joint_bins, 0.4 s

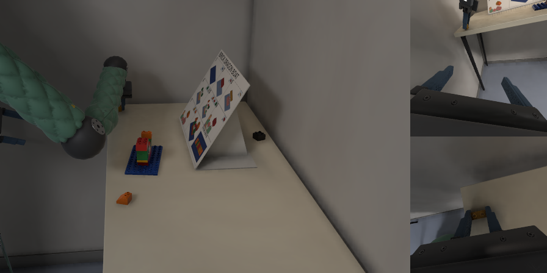R joints 41 7 -67 88 -137 69 -7, 684 274 798, 14 47 -87, 96 -28 0, 31. L joints -55 0 0 132 1 -9 151, 327 243 771, 93 0 -37, -17 -88 -43, 110. Torso joints 785. Base. Camera 189 -1499 1471, 41 82 -40, 90 -43 3

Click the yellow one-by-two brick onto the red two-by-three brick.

136 131 133 145 134 144 138 0 128 128 128 128 128 128 128 255 128 128 128 128
